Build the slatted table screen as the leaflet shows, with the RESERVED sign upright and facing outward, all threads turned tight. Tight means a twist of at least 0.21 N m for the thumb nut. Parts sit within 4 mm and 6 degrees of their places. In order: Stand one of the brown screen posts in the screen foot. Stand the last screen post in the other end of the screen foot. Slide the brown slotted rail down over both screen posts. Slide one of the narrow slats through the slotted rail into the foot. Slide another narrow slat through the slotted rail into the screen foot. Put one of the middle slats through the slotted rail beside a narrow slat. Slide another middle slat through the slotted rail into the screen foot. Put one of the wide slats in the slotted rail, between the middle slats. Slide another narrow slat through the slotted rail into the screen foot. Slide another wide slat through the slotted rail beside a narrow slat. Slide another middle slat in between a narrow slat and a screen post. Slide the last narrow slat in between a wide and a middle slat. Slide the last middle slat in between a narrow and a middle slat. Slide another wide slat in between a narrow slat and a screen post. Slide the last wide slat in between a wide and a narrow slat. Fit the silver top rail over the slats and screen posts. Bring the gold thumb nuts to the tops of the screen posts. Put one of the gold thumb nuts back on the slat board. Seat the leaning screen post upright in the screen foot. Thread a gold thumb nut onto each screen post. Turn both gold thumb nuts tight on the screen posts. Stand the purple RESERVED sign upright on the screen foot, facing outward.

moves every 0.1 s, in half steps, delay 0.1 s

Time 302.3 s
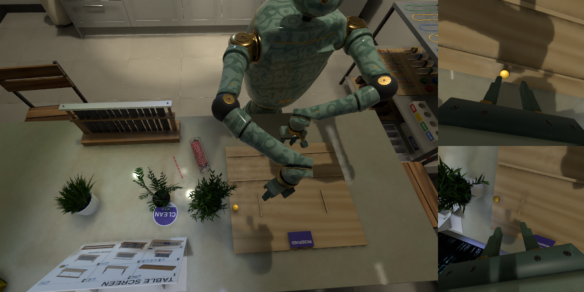C562 R543708309477597488587525542039e501644362 L579736382500600500400500492039e643649392

R460546500475596495500
R459546499474596494500e490504502
R459546499473594495500e493502502
R460544500471594494500
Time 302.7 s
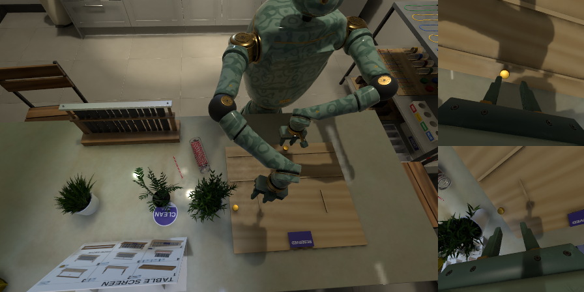C562 R534719309472595488592524470039e498646363 L579736382500600500400500492039e643649392

R460544500471592494500
R460544500470586495500
R460544500477568496500
R464544499484546497500
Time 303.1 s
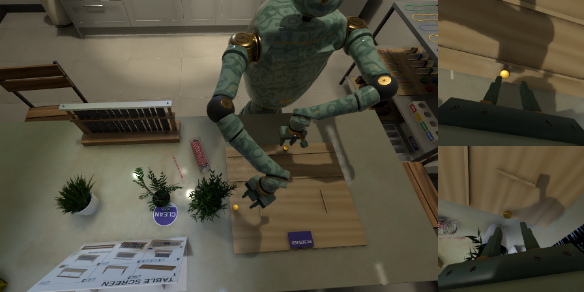C562 R526728309467593488553508415039e497648363 L579736382500600500400500492039e643649392

R473538498490522499500
R483530499
R491514498498500499500
R497504500
